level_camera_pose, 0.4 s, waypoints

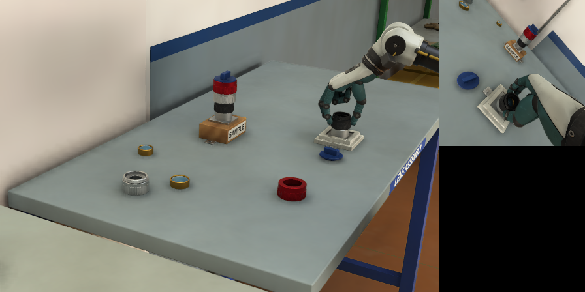R 311 519 1536, 1 100 -1, -98 1 21, 37, tips 14 21 124, 25 72 125, 6 73 125, -10 40 60, -21 39 54. Base. Camera 575, 2 36 93, 100 -4 0
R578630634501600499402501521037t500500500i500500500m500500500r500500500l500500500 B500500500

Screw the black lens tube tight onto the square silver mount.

R578630634500600500451500587022t505528491i497484496m499487496r500501497l500501497
